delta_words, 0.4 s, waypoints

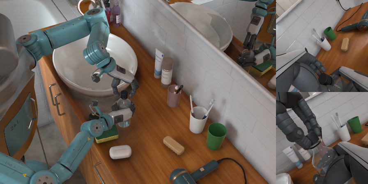R -36 1101 1024, 9 31 95, 100 0 -9, 12, tips 14 28 122, 20 58 122, 3 52 123. L -38 1013 992, -1 100 -3, -100 -1 -8, 36, tips 15 -21 124, 21 -73 125, 4 -72 125. Camera 1190, 1 71 70, 100 -2 0

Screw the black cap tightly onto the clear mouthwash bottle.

R down 1 close 12t501526492i500486495m502492496 L right 0 tipaway 0 close 9t500496500i500506500m500505500
